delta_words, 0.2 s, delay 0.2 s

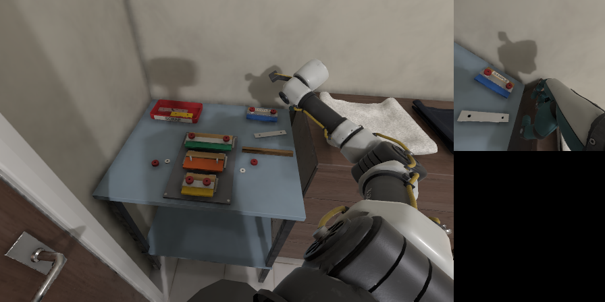R 252 463 697, 2 99 10, 20 -11 97, 25, tips 17 19 106, 17 75 108, 6 44 74, -10 40 67, -21 39 60. Base. Head -39 44. Camera 611, 1 72 70, 100 -2 0

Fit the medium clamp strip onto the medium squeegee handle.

R left 28 down 37 away 3 ccw 10 close 1t500500500i500500500m500500499r500500499l500500500 B500500500 E501500
